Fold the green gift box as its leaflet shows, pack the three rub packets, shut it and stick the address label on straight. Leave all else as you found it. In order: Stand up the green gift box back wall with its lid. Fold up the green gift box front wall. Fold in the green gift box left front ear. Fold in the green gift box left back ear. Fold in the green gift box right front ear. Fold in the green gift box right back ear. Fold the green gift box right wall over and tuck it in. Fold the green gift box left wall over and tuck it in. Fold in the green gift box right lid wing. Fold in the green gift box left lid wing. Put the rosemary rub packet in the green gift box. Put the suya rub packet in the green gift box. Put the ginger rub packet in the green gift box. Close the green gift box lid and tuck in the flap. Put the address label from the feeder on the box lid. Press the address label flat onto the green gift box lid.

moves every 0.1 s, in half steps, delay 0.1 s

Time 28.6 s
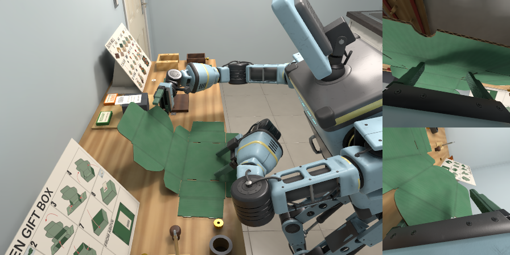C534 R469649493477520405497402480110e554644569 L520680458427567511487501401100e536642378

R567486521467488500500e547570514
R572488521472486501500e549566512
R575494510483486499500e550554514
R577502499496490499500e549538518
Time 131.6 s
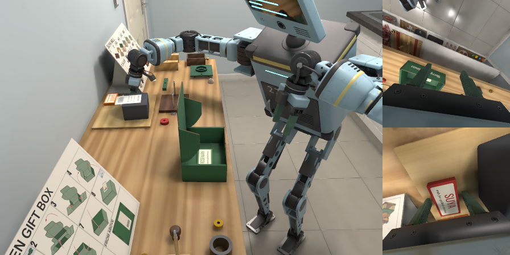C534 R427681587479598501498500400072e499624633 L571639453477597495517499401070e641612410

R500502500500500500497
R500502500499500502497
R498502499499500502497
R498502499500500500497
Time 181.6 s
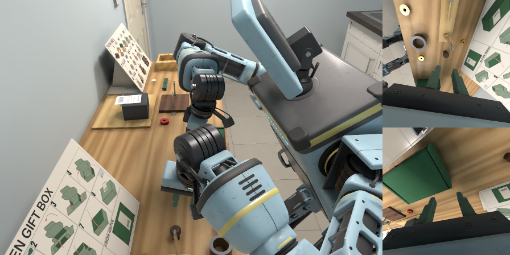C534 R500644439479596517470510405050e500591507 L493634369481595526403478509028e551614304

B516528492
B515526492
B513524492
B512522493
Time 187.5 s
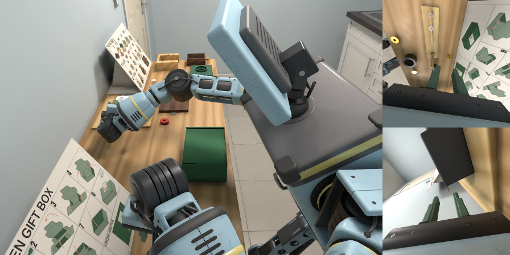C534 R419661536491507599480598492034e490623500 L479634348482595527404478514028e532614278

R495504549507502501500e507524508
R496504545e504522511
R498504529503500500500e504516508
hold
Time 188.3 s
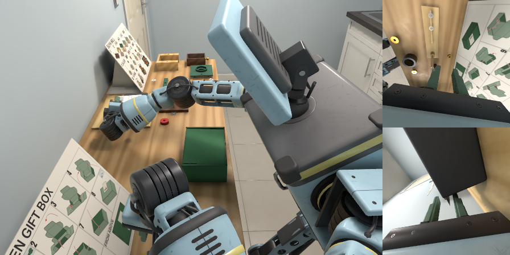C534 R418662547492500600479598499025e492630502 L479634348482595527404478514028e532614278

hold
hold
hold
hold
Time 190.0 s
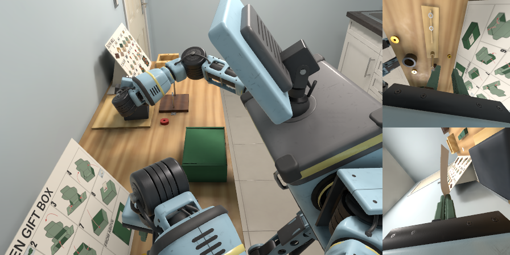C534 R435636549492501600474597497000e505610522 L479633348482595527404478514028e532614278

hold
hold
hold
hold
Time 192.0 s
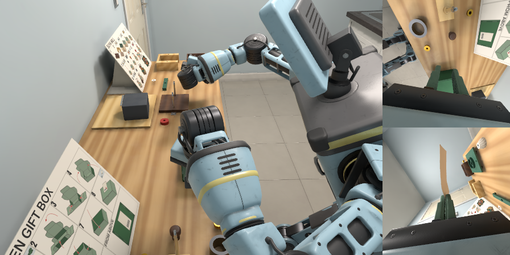C534 R510635597517501598474596504000e568609553 L502633391489595531410478538028e534614308

hold
hold
hold
hold
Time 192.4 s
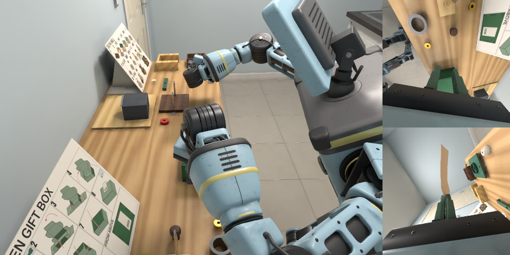C534 R513636598519500598475597505000e575609555 L502634393490595531411478540028e535614311

hold
hold
hold
hold
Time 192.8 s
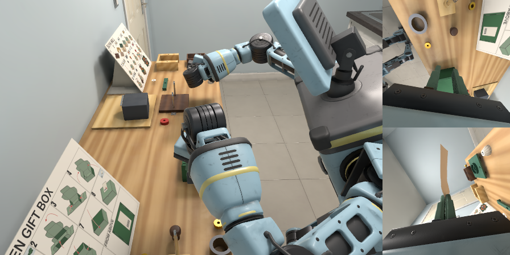C534 R513635598519500598474597505000e574609555 L502634393490595531411478540028e535614311

hold
R482492494500484500500
R464484487500468500500
R459478484500462500500
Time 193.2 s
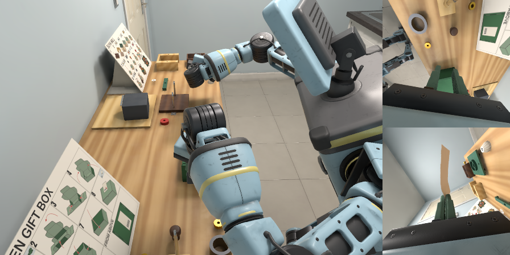C534 R510634597511501599474597502000e575609555 L502634393490595531411478540028e535614311

R458480480501462498500
R457482477501462498500
R458484473500462500500e526502515
R459482471500464500500e526506515
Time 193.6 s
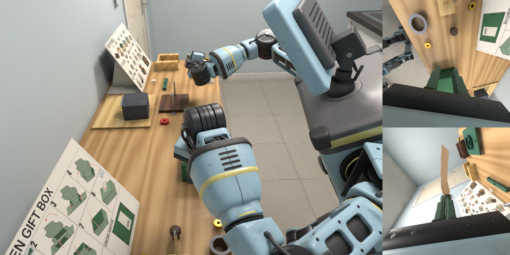C534 R501630593482501598475597495000e581606558 L502634393490595531411478540028e535614311

R462484468500464497500e527500514
R461486462498462499500e529506515
R462488461500462500500e526514515
R465490457498462499500e526506512
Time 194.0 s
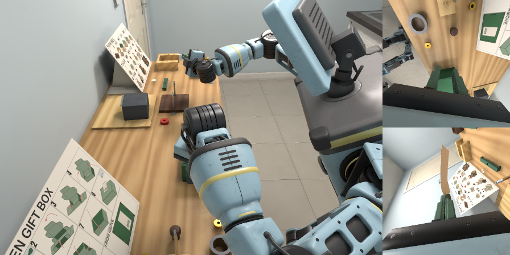C534 R492627585455502589478597487000e586607561 L502634393490595531411478540028e535614311

R467490454498462499500
R470492451500462497500
R471492450500462497500
R475496448498464496500
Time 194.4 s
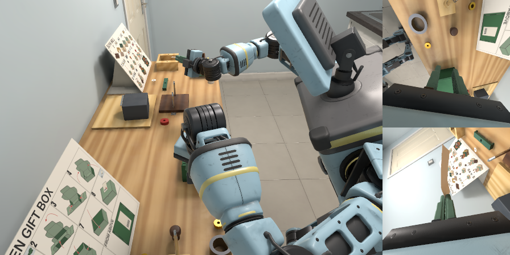C534 R485625575432504573484597480000e592609564 L502634393490595531411478540028e535614311

R476498446497464498500
R478500443498462496500e522498507
R481502440498462496500e521494506
R485502441498462496500
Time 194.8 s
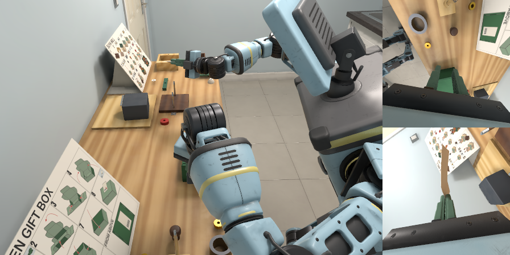C534 R480625562414507551493597475000e596609565 L502634393490595531411478540028e535614311

R489506439499462494500
R491508437499464494500
R495508435499464494500
R497510435499462494500
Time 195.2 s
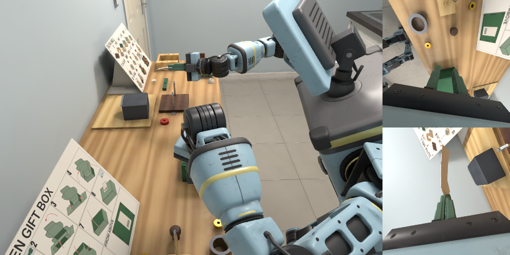C534 R477626549404510525504596473000e599609566 L502634393490595531411478540028e535614311

R502510436499462494500
R505514435499462494500
R509514433501462496500e507492501
R513516434501464496500e503496500
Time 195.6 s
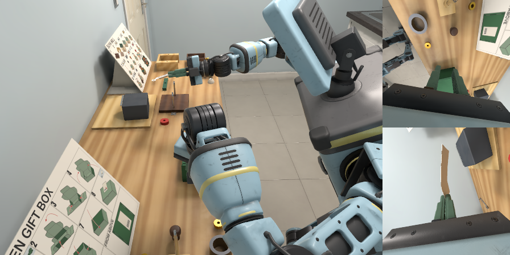C534 R478628534401514496515596475000e602610567 L502634393490595531411478540028e535614311

R516514434501464496500
R516518437501462496500
R521518438502462497500
R523520437501462498500
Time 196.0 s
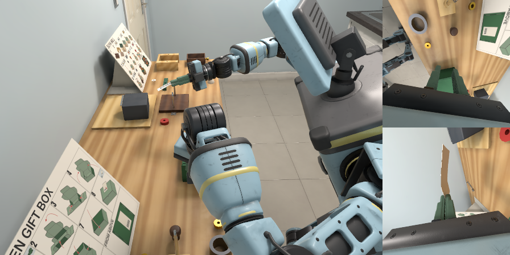C534 R481631520406517469523595481000e602610567 L502634393490595531411478540028e535614311

R528518438500462500500 L499500507
R531518440500462500500 L498502542502494501500
R533518442500462500500 L494502579503488502500
R533518445499462502500 L494502596503486502500
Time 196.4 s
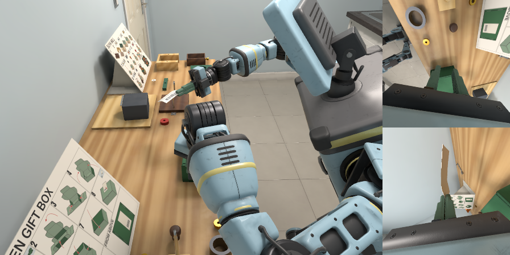C534 R488635506419517444528595489000e601612567 L502634399489594532410477537028e533614314

R536516447498462503500 L494504599503484502500
R539516449496464505500 L495504598506484502500e468484571
R541514451494464505500 L495502598506486502500
R544514453494462505500 L495502595505486504500
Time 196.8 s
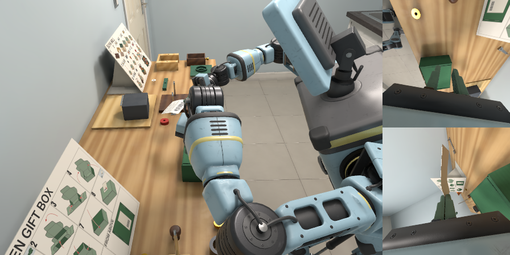C534 R496639494438513423527596495000e599616567 L501634421484593533407475525028e524611330

R546514457494462505500 L494502596505486504500
R546514460492464504500 L494502596506486502500
R548514461493464502500 L495502598506486502500
R550516465493464502500 L494504596503486502500e494482586
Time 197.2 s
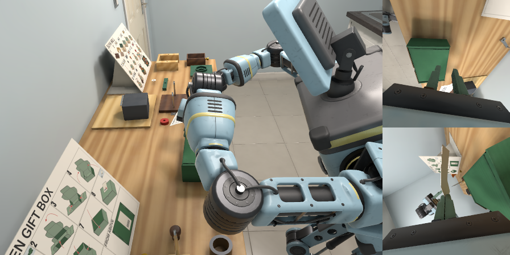C534 R506642485461507408525597496000e596620566 L500635442479592534405473514028e519609348

R552516469492464501500 L495502595503486502500
R555518472492462501500 L496502596505486504500
R550518475494464501500 L496502590505486504500
R529512485497478500500 L496502555
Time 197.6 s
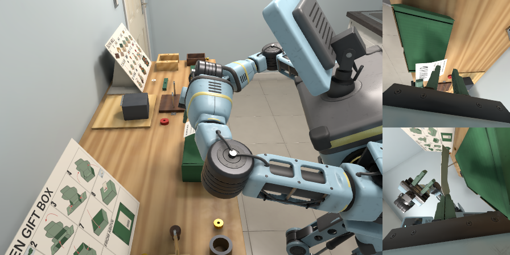C534 R518645478488501401524597498000e591622565 L499636464474590534404471503028e518606368

L498500516
R501500498
R500500500 L501500498502500501500
hold
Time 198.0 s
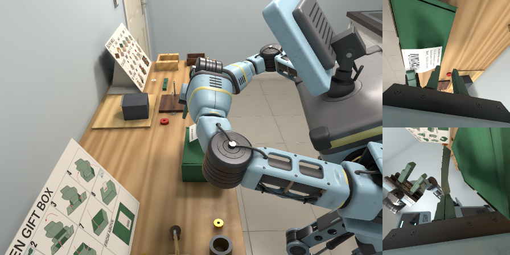C534 R520646476494500400524597498000e589623564 L499636468472590534404470501028e519606375

L500500500
hold
hold
hold
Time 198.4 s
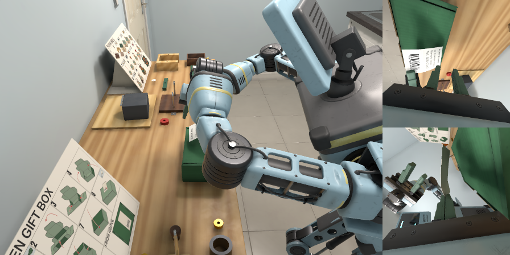C534 R520646477494500400524597498000e589623564 L499636468472590534405470501028e519606375

L501498498
hold
hold
hold
R497516500501498498500 L497524508
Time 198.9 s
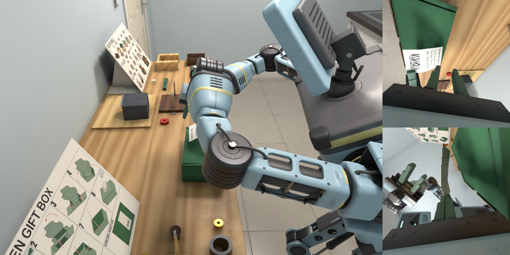C534 R520646477494500400524597498000e589623564 L499635468472590534405470501028e519606374

R494530501501496496500 L495546514
R497532500499496492500 L494556518
R503526500500500490500 L494554518
R508522499500500487500 L497554518e499524514
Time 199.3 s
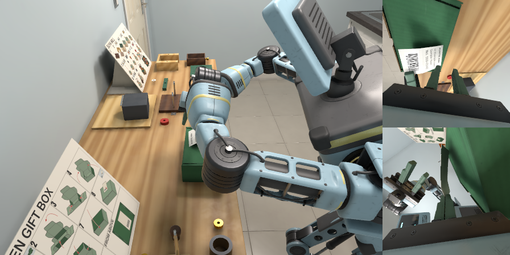C534 R519652477496500400529596499000e586625563 L497645471472590534405470501028e518610376

R508520499498500486500 L498552516501500498500e499522507
R506522499499500484500 L498546509
R506522499501500483500 L499538502
R503512500 L500520500
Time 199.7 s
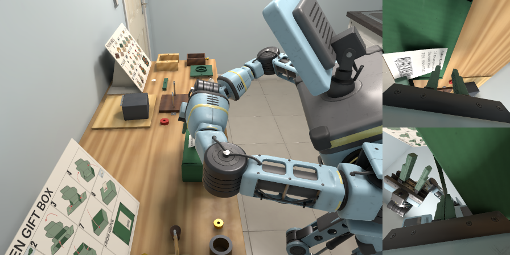C534 R521657477496500400539592499000e586626563 L497656474473590535404471501028e518616378

R502502501500500497500
R500500500
hold
R500500500 L500502500
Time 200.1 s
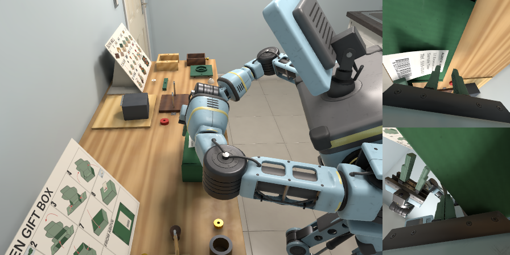C534 R521658477496500400542591498000e586627563 L497657474473590535404471501028e518617378

hold
hold
L500502500
hold
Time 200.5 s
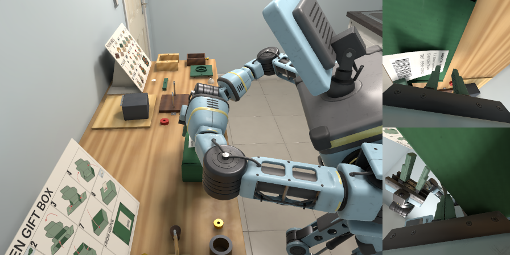C534 R521658477496500400542591498000e586627563 L497657474473590535404471501028e518618378

hold
hold
R500500500500502500500 L500504500
R500500500500504500500 L500510500
L502512501
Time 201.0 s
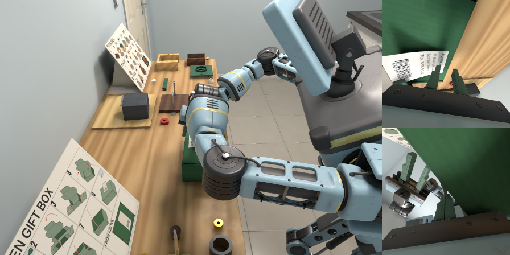C534 R521658477495500400542591498000e587627563 L497658474473590535404471501028e518618378

L502514501
L500520500
R498500499501500498514 L500524500
L498518499
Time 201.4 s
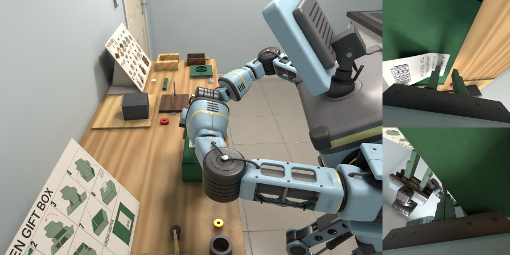C534 R521658477494500400542591498000e587627563 L497661474473590535404471501028e518620378

hold
hold
R503500500499500502500
R523496500498500506500
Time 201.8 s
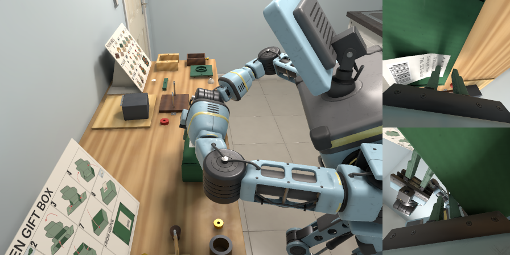C534 R521658477494501400543590498014e587627563 L497661474473589536404471501028e518620377

R543490503500500513500
R557482518501500521500
R555478530500500526500
R536486523501500516500
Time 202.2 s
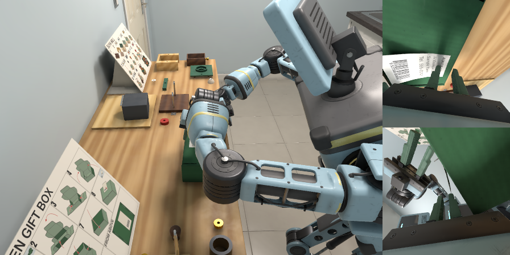C534 R530655478494500400533594498014e596627566 L497661474473589536404471500028e518620377

R511496509501500506500
hold
hold
hold
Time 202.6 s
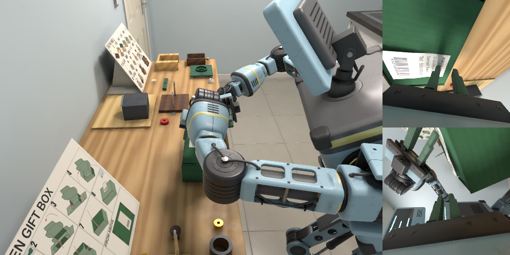C534 R534653481494500400526597499014e602626568 L497661474473589536404471500028e518620377

hold
R497500500
R496500502
hold
hold
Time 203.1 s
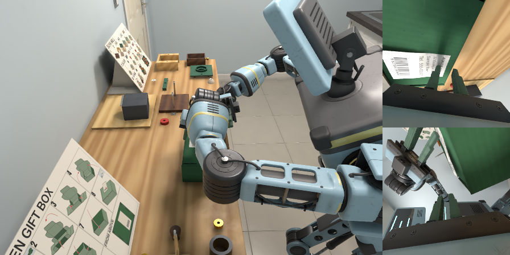C534 R534653481494500400526597499014e602626568 L497661474473589536404471500028e518620377

hold
R504484534500500500540 L497498500
R509468567500500500540 L502484501497500498490
R513460581500500500540 L527486511497502488500
R516460578500500500532 L554500522498504473500
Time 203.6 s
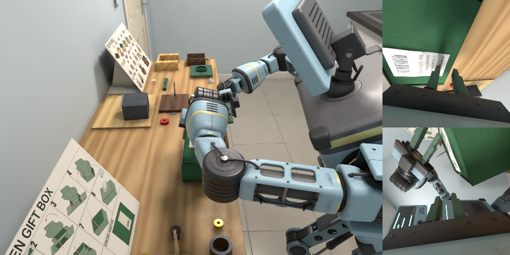C534 R535650488494500400526597498032e606625569 L497660474474590535404472501028e518619378

R513460578 L563510526496506466500e507510536
R513462578 L559512525496506466500e508510532
R513462578 L538520517499504479500
R513464571 L514528505
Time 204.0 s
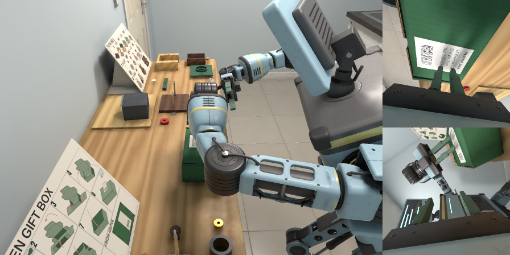C534 R538641506493500400526597498064e616624570 L510661479496594533400494505018e519621385

R507478543 L501522498
R502492514 L498514499
L498502499
L499490492
